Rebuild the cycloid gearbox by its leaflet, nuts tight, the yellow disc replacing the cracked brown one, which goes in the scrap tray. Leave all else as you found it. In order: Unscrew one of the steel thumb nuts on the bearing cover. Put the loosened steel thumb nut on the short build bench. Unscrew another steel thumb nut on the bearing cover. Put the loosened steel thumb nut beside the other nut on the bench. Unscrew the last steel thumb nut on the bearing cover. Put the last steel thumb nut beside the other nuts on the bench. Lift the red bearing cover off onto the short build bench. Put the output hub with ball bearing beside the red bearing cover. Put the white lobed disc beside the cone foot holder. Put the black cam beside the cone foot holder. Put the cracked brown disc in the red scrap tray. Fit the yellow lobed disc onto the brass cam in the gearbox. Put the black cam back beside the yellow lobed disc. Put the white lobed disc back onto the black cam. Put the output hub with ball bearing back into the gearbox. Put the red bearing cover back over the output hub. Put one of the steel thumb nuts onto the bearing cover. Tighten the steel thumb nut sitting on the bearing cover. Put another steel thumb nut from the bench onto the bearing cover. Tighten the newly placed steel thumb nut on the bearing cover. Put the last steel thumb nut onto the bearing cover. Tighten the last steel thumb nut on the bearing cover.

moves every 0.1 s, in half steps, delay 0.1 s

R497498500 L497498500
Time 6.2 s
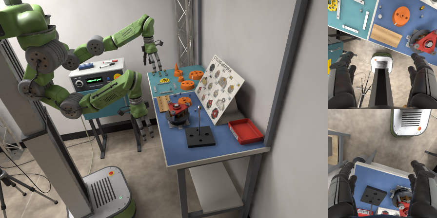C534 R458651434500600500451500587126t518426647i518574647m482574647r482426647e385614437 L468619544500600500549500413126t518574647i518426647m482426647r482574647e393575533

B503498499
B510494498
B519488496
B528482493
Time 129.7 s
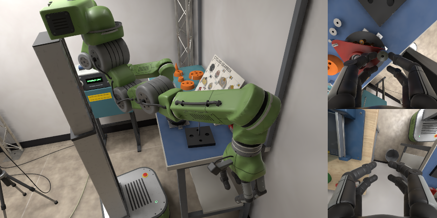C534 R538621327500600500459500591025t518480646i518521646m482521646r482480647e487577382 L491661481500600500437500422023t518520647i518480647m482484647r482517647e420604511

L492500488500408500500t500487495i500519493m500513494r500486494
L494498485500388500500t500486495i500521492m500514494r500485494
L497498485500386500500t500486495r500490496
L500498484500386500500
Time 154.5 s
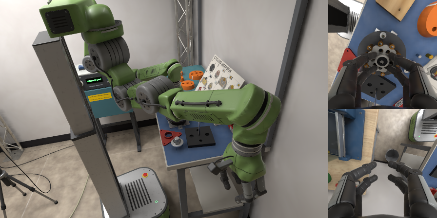C534 R538621327500600500459500591025t518480646i518521646m482521646r482480647e487577382 L500667494500600500575500566025t518520646i518480647m482480647r482520647e426614512

hold
L497500500t500497500i500503500m500503500r500497500
Lt500495500i500505500m500505500r500495500
Li500505500m500505500r500495500
Lt500495500i500505500m500505500r500495500
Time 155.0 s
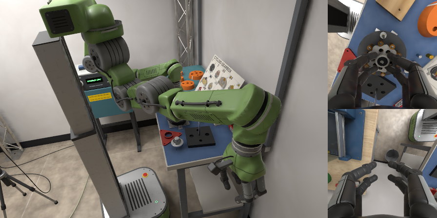C534 R538621327500600500459500591025t518480646i518521646m482521646r482480647e487577382 L500667494500600500575500566017t518516647i518483647m482484647r482516647e426614512

Lt500495500i500505500m500505500r500495500
Lt500501500i500501500m500501500r500498500
Lt500497498i500506497m500506497r500494497
Lt500493497i500512495m500512495r500489495
Lt500492497i500511496m500511496r500490496
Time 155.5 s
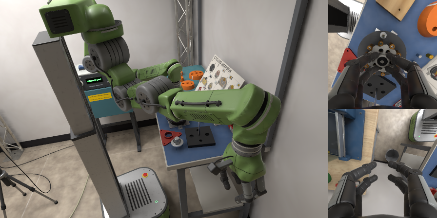C534 R538621327500600500459500591025t518480646i518521646m482521646r482480647e487577382 L500667494500600500575500566014t518515647i518485647m482486647r482514647e426614512

Lt500495499i500506498m500506498r500494498
Lt500496499i500508497m500507497r500492497
Li500509496m500508496r500491496
Lt500495498i500511496m500509496r500490496
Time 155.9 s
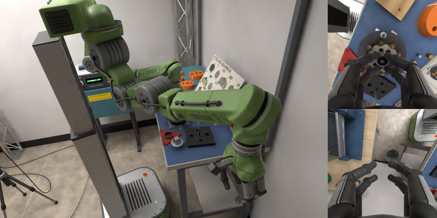C534 R538621327500600500459500591025t518480646i518521646m482521646r482480647e487577382 L500666494500600500575500566007t519511645i518488646m482489645r482512646e426614512

Li500512495m500511495r500488495
L497500503t500494497i500513494m500512495r500487495
L497496503
L497492500t499496498i500511496m500510496r500489496
L497486500t499495498i500512495m500511495r500488495
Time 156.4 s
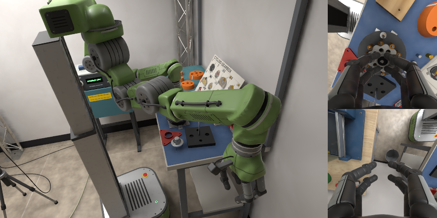C534 R538621327500600500459500591025t518480646i518521646m482521646r482480647e487577382 L500666494500600500575500566006t519510645i518488646m482490645r482512646e426614512

L499478502t499496498i500511495m500509496r500489495
L497472503t499497499i500508496m500507497r500491496
L497470500
L497468500i500510496m500508497r500490496
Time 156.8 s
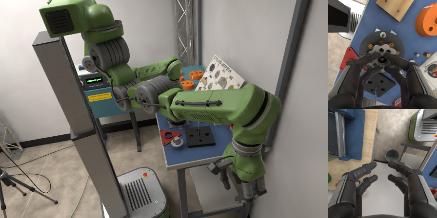C534 R538621327500600500459500591025t518480646i518521646m482521646r482480647e487577382 L500662494500600500575500566006t519510645i518488646m482490645r482512646e426612512

L497470500i500508497m500507497r500491496
L499470502
L498470506
L495470516500498500500
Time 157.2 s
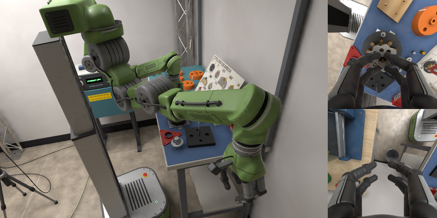C534 R538621327500600500459500591025t518480646i518521646m482521646r482480647e487577382 L500655494500600500575500566006t519511645i518488646m482490645r482513646e427609512

L489474542
L486480568500496500500
L484490590500494500500
L481496603500494500500t499496498i500510496m500508496r500489495e485502522
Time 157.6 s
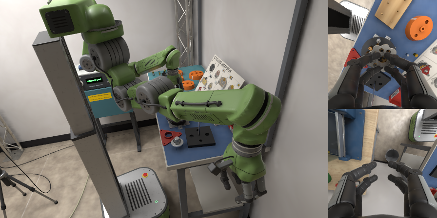C534 R538621327500600500459500591025t518480646i518521646m482521646r482480647e487577382 L499651504500600500574500568006t519511645i518488646m482490645r482513646e423607515

L482498609502494501500t499495498i500511496m500510496r500488495e488510521
L482498609502494501500t499494497i500512495m500511495r500486494e494506521
L482500609502494501500e495500519
L480502607502494501500
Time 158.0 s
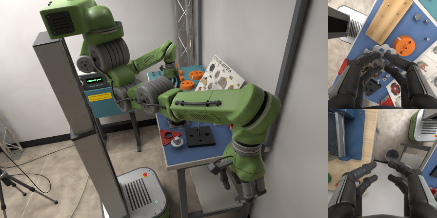C534 R538620327500600500459500591025t518480646i518521646m482521646r482480647e487577382 L495650527500600499571501571006t519511645i518488646m482490645r482513646e421608520

L479504609502494501500
L481504610503494500500
L481506610503494500500
L482508609503494500500
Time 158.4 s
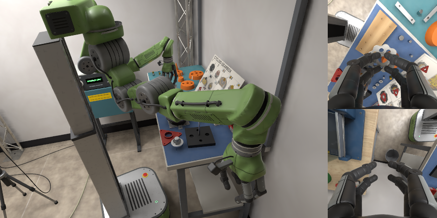C534 R538621327500600500459500591025t518480646i518521646m482521646r482480647e487577382 L492651547500600499568501573006t519511645i518488646m482490645r482513646e421608524

L482510609500494500500
L480512607500494500500
L482518606503494500500
L482522606503494500500
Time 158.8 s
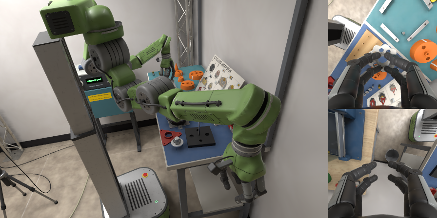C534 R538621327500600500459500591025t518480646i518521646m482521646r482480647e487577382 L489653570500600498565501576006t519511645i518488646m482490645r482513646e425607531

L482526606503494500500
L483532604503494500500
L484546597
L486556588501496498500
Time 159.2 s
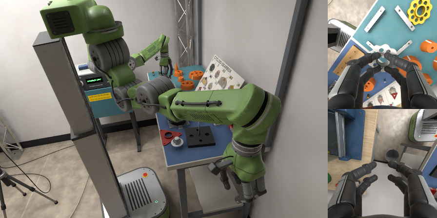C534 R538621327500600500459500591025t518480646i518521646m482521646r482480647e487577381 L485659592499600499561501579006t519511645i518488646m482490645r482513646e429608541

L487566567503496497500
L492568542504496498500
L497556520
L499536507
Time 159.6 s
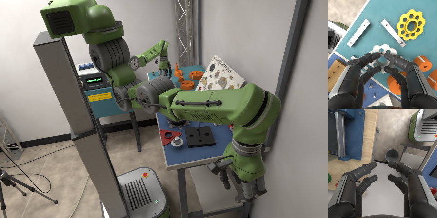C534 R538621327500600500459500591025t518480646i518521646m482521646r482480647e487577381 L483673607499600499559501581006t519511645i518488646m482490645r482513646e432611549

L499522502501500498500
L498512499t499496498i500510495m500509496r500489495
Lt499497499i500508497m500507498r500491497
Lm500507497
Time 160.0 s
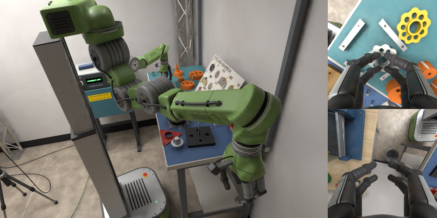C534 R538621327500600500459500591025t518480646i518521646m482521646r482480647e487577381 L483678607499600500559501581006t519511645i518488646m482490645r482513646e432613550

Lr500491496
hold
L497502500
L497512500
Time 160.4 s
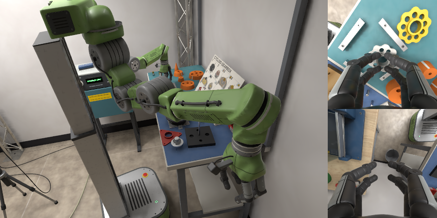C534 R538621327500600500459500591025t518480646i518521646m482521646r482480647e487577381 L483679607500600500559500581006t519511645i518489646m482490645r482513646e432614550

L497522500
L499524502
L497522500
L497512500
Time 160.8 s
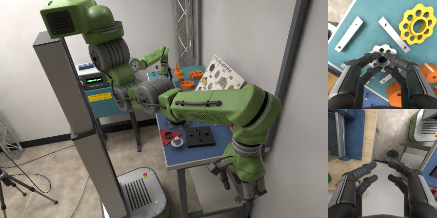C534 R538621327500600500459500591025t518480646i518521646m482521646r482480647e487577381 L483683607499600500559501581006t519511645i518489646m482490645r482513646e432615550

L497504500
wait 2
Lt499498499i500506497m500505498r500492497
Lt499503500i500500499m500499499r500498499
Lt499508501i500494500m500492501r500505500
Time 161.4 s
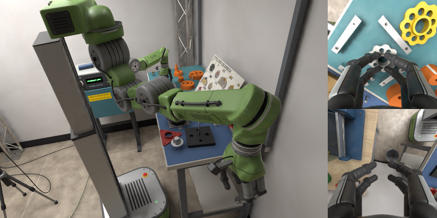C534 R538621327500600500459500591025t518480646i518521646m482521646r482480647e487577381 L483684607500600500559500581006t519511645i518488646m482490645r482513646e432615550

Lt499509502i500491501m500490502r500508501
Lt500509501m500491501r500509501
Lt500504501r500505501
Lt500501500m500498500
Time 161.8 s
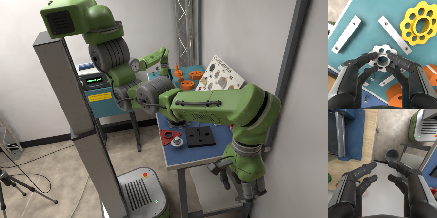C534 R538621327500600500459500591025t518480646i518521646m482521646r482480647e487577381 L483684607500600500559500581022t518520647i518481646m482482647r482519646e432615550

hold
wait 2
L499484502t500505500i500495500m500495500r500505500
L497464500e500484500
L499444492500504500500
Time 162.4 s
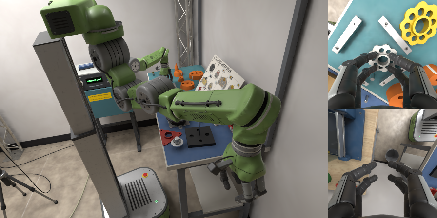C534 R538621327500600500459500591025t518480646i518521646m482521646r482480647e487577381 L483682607500600500559500581030t518523647i518477647m482478647r482523647e432614550

L501432480502508501500t500501500
L505426455502518504500
L511424432503528505500
L513438413505534507500
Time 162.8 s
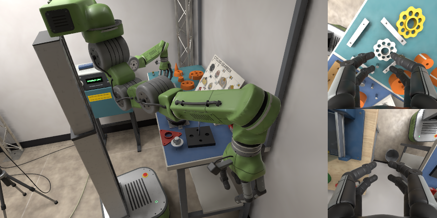C534 R538621327500600500459500591025t518480646i518521646m482521646r482480647e487577381 L484667601499600502566499575035t518526647i518475647m482475647r482526647e430610543

L518450401505540507500
L517462396507544508500
L517470393507544508500
L516478390507544508500
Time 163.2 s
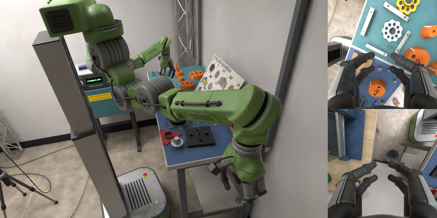C534 R538621327500600500459500591025t518480646i518521646m482521646r482480647e487577382 L487658583496600508583499556035t518526647i518475647m482475647r482526647e427608534

L516482390508544506500
L516488390509546505500
L516490390507546503500e482510465
L518492389509546502500e485512470
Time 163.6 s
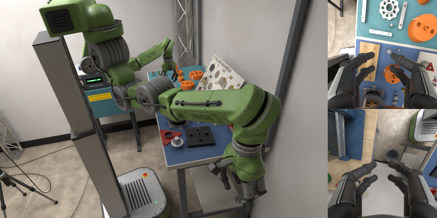C534 R538621327500600500459500591025t518480646i518521646m482521646r482480647e487577382 L492653557496598518598500522035t518526647i518475647m482475647r482526647e422608522

L518494389509546502500e487506472
L516496387510546500500e489500476
L515498389508544499500e492502478
L515500389508544499500e496504479
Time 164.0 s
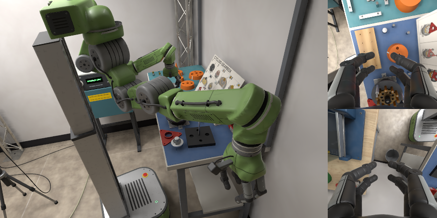C534 R538621327500600500459500591025t518480646i518521646m482521646r482480647e487577382 L496652533503597526599500489035t518526647i518475647m482475647r482526647e419609517

L516500390508546496500
L516502390508546496500
L515504394508544496500
L513512408507538495500
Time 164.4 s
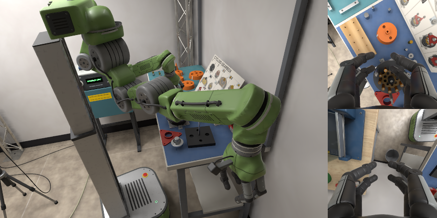C534 R538621327500600500459500591025t518480646i518521646m482521646r482480647e487577382 L500652513512595530592500461035t518526647i518475647m482475647r482526647e419610514

L509518428504530495500
L503528458501518498500
L500534484498508499500
L500538497
